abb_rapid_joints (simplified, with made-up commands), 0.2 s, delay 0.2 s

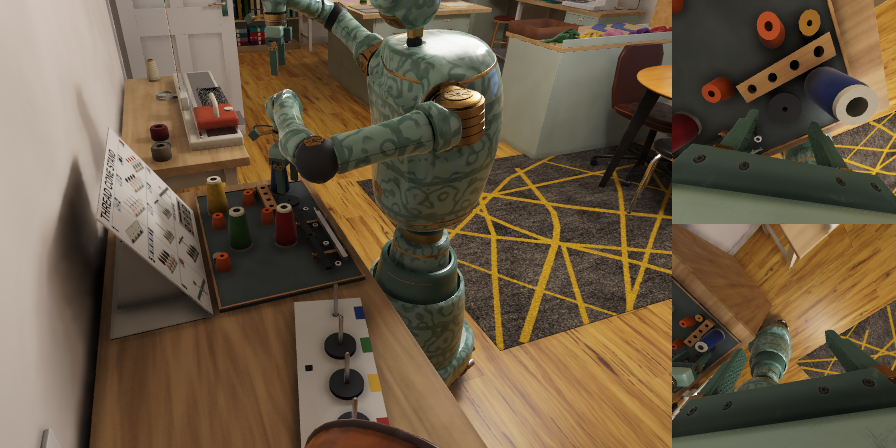R joints 164 76 -126 117 -118 138 -172, 360 -385 295, 0 0 -100, -34 -94 0, 110. L joints 89 7 -87 100 118 -115 94, 404 -37 73, 0 0 -100, -59 -80 0, 70. Torso joints 286. Base. Camera 581 1083 666, -23 -81 -54, -96 26 1
T_ROB_R: MoveAbsJ [163.7,76.4,-126.0,117.5,-117.9,138.0,-172.0], v10, fine, tool0;
T_ROB_R: g_MoveTo 110.0;
T_ROB_L: MoveAbsJ [88.9,7.2,-86.9,100.3,117.7,-114.7,94.0], v10, fine, tool0;
T_ROB_L: g_MoveTo 69.5;
Set_torso [286.1];
Set_base [0.0,0.0,0.0];

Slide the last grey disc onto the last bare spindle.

T_ROB_L: MoveAbsJ [83.5,6.8,-88.8,98.4,110.6,-111.9,91.3], v150, fine, tool0;
Set_base [0.0,-0.1,0.0];
